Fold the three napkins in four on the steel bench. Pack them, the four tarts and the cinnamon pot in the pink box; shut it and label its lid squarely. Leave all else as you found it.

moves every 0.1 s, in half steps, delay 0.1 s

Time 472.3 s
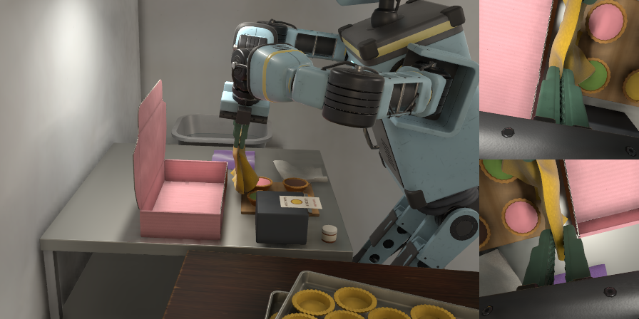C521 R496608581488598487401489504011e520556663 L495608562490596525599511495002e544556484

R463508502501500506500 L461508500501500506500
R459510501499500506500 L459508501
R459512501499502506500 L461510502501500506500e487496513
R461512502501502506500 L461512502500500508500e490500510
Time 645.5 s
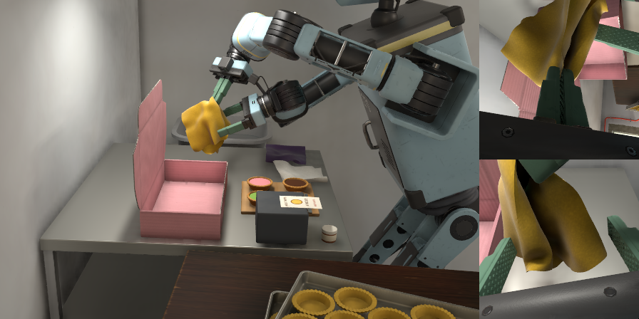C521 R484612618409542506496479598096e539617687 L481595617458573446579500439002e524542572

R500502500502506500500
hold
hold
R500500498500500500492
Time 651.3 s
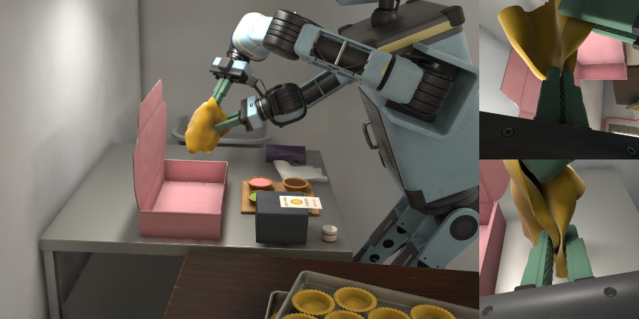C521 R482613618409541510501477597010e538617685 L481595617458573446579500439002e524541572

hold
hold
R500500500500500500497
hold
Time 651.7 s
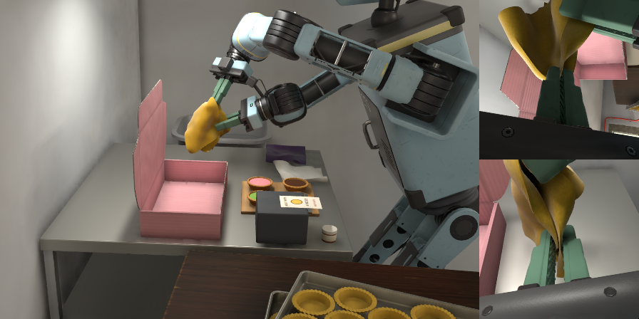C521 R482613618409541510501477597005e538617685 L481595617458573446579500439002e524541572

R500500500500500500504
hold
R500500498500500500495
hold
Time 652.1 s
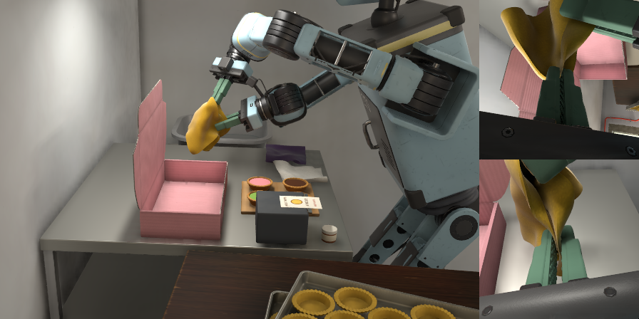C521 R482613618409541510501477597004e538617685 L481595617458573446579500439002e524541572

R500500500
hold
hold
hold
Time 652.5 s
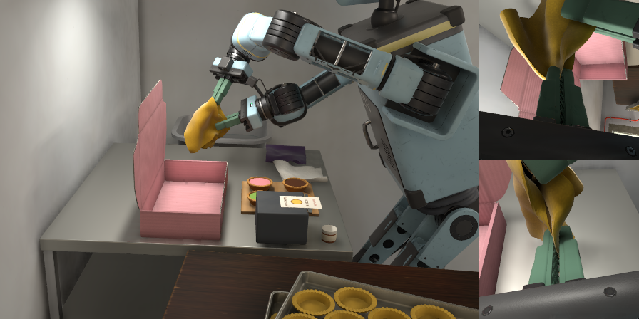C521 R482613618409541510501477597004e538617685 L481595616458573446579500439002e524541572

hold
hold
hold
hold
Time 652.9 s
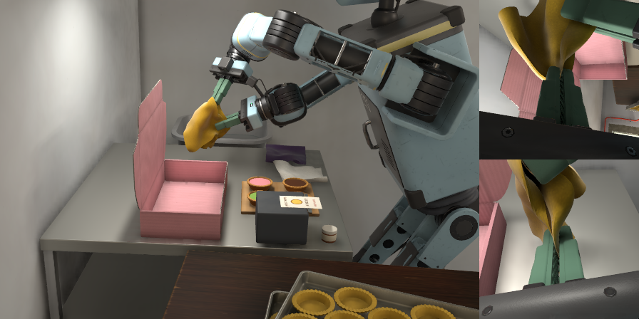C521 R482613618409541510501477597004e538617685 L481595616458573446579500439002e524541572

hold
hold
hold
hold
R500500500498496498500
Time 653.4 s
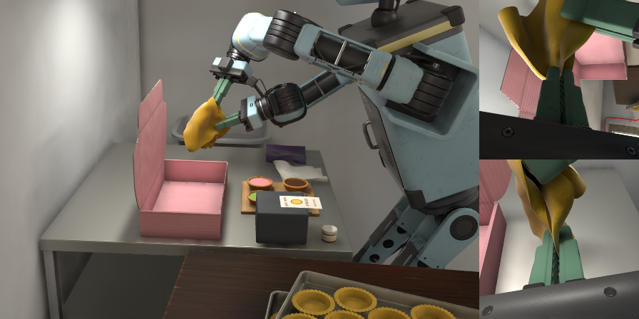C521 R482613618409541510501477597004e538617685 L481595616458573446579500439002e524541572

R502500500497492497500 L500500500502498498500
R502502502497490495500
R501502504495490495500 L500500500503498497500e502494498
R503500503493488494500 L500500500505496497500e503492497
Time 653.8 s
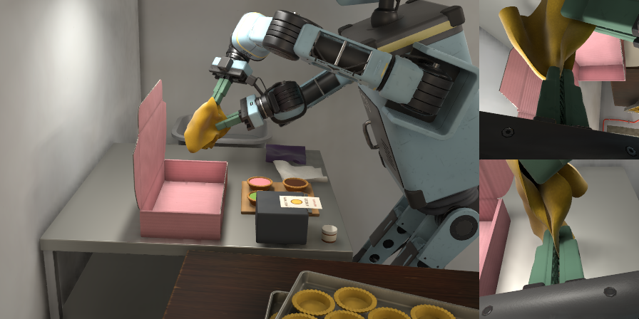C521 R483613619410544503494480598004e539617688 L481595616460575447580500440002e524541572

R503500503493484492500 L500500498505496497500
R503500505493482492500 L502500498505496497500
R503500505492482490500 L500502500507496495500e502490500
R505500505490482490500 L500502500507494495500
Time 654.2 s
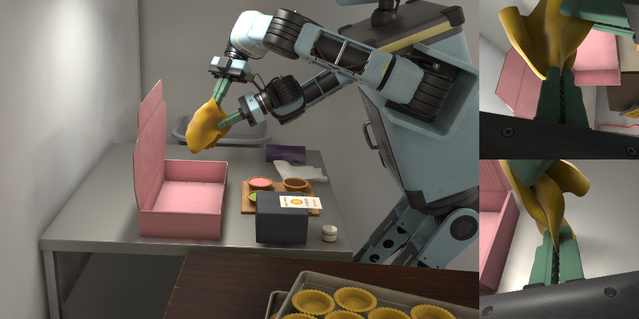C521 R483613619413548492482485597004e540617693 L481596616463577448582500442002e524541571

R505500505490480490500 L502500498507494495500
R505500505492480492500 L502500498507494495500
R503498505492480492500 L500500498507494495500
R505500505492480490500e509486541 L502502498507494495500
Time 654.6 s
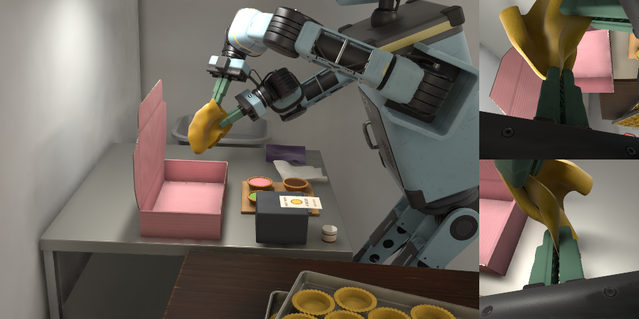C521 R485613620420553474466494594004e544616703 L481596616469582451584500446002e523540570

R505500505492480490500 L502500500507494495500
R505498507498480489500 L500500500507494495500
R506500510505478489500 L500500498509492496500
R506500510506478489500 L503502497511492494500
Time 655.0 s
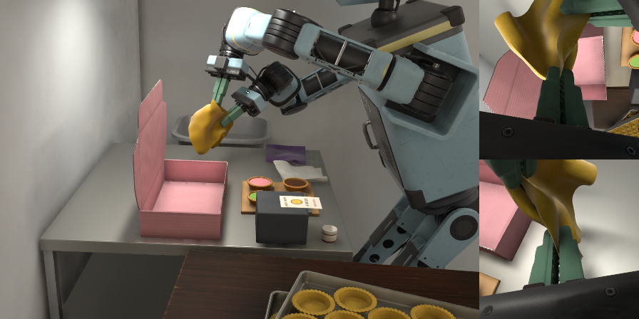C521 R486612622429559461452499588004e545612710 L482596616474586455587500451002e523541568

R506498511508478490500 L503502497511492494500
R505498513508478490500 L502500498511492494500
R505496513508476490500 L502500498513490495500
R507496514511476488500 L503502497513490495500
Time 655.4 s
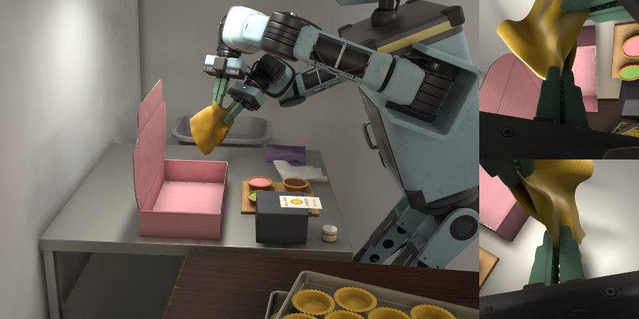C521 R487611624441566454437498578004e544606715 L483597616481591463590501457002e521542564

R507498514511476488500 L503502497514490493500
R507498514511476488500 L503502497514490493500
R507496514508476490500 L503502497513490495500
R506496511508476490500 L503500495511490494500
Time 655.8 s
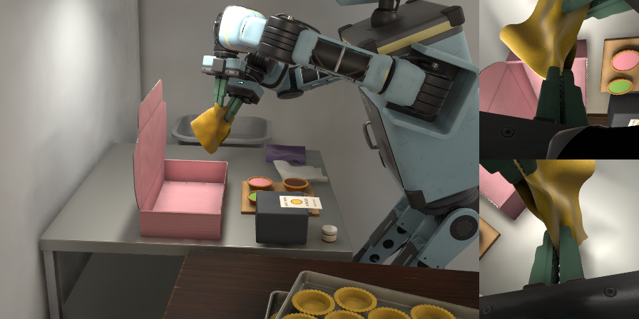C521 R489610626455573449424499565004e543601718 L483597616488595472593501463002e520543560

R506498511510478490500 L503502495511490494500
R506498511514478491500 L501502494513490495500
R504498511518478492500 L501504494515490497500
R502496511520478492500 L504504493515488497500
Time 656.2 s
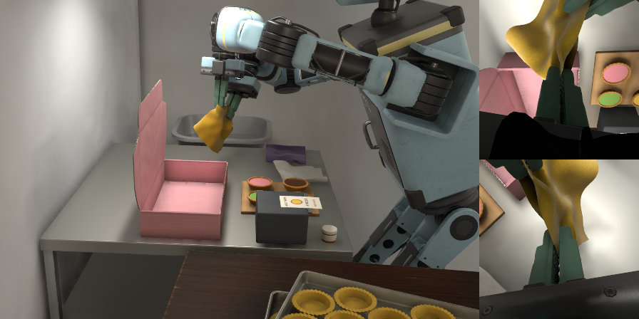C521 R490609628467579449415499553004e541597718 L484598616494598481595500469002e519545556

R502496511520478494500 L504506493515488497500
R502496511520478494500 L503506495517488498500
R501496513522478493500 L505506495517488498500e498504463
R499494512522478493500 L506508493517488496500
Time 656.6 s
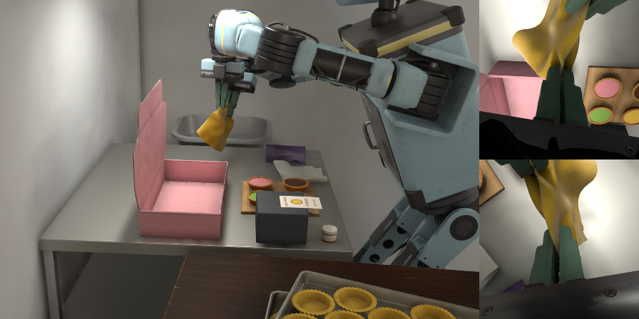C521 R490608629479587456408497538004e537592715 L485599616497600494598502478002e518547549

R497494512522478495500 L506508493517490496500e496522460
R497494512520478494500 L506508493517490498500
R497494512520478494500 L506508493515488497500
R497494512518480494500 L505508495513490497500
